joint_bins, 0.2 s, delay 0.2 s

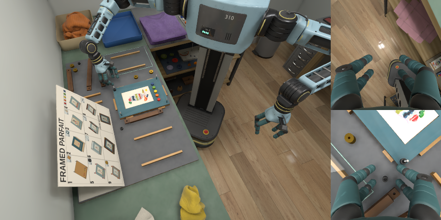R joints 84 89 -112 85 114 -68 -19, 363 -485 835, -3 34 -94, 100 9 0, 44, tips 19 -30 132, 19 30 131, -19 30 131, -19 -31 131. L joints 90 90 -100 130 -106 75 -38, 390 344 929, 20 3 -98, 17 -98 0, 56, tips 19 36 131, 19 -36 131, -19 -36 131, -19 36 131. Torso joints 705. Base. Camera 888 107 1636, -49 -23 -84, -42 91 -1

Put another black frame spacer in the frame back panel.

126 126 127 126 130 130 126 63 128 131 128 128 126 128 128 125 128 128 130 128 128 128 128 128 128 128 128 128 128 128 128 128 128 128 128 128 128 128 128 128 128 128 128 128
